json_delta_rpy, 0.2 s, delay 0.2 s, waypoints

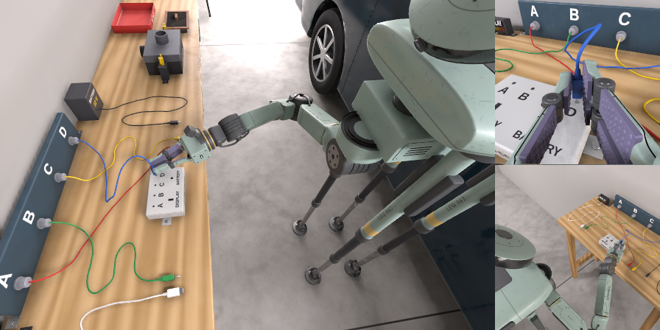R 774 -60 950, 92 37 -17, 37 -93 1, 11. Base. Camera 602 373 1532, -12 -57 -81, -99 14 4

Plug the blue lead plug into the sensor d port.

{"arm": {"position": {"x": 0.0, "y": -0.1, "z": -7.1}, "rotation": {"roll": -0.1, "pitch": 0.7, "yaw": -0.1}, "grip": 0.00}, "base": {"forward": 0.1, "left": -0.3, "turn_left": 0.0}}
